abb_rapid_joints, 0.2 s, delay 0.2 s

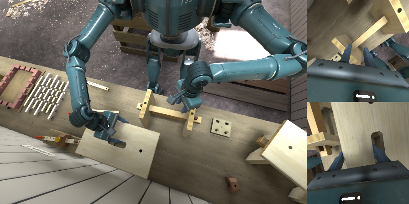R joints 75 29 -71 65 -87 80 -54, 591 -130 193, 3 42 -91, 100 -7 0, 81. L joints 91 41 -86 114 -95 84 17, 442 112 255, 18 -13 -98, -82 -56 -8, 36. Torso joints 433. Base. Camera 637 88 826, -31 -16 -94, -22 97 -9
T_ROB_R: MoveAbsJ [75.2,29.2,-71.0,65.0,-86.7,79.9,-53.8], vmax, fine, tool0;
T_ROB_R: g_MoveTo 80.5;
T_ROB_L: MoveAbsJ [91.4,41.1,-86.0,113.7,-94.8,84.0,16.6], vmax, fine, tool0;
T_ROB_L: g_MoveTo 35.5;
Set_torso [433.1];
Set_base [0.0,0.0,0.0];

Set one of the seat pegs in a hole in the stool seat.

T_ROB_R: MoveAbsJ [79.2,31.3,-69.8,77.3,-85.8,83.0,-42.4], vmax, fine, tool0;
T_ROB_R: g_MoveTo 70.8;
T_ROB_L: MoveAbsJ [88.6,58.4,-86.0,120.5,-99.4,78.1,23.1], vmax, fine, tool0;
Set_torso [435.1];
Set_base [-0.1,0.0,0.0];
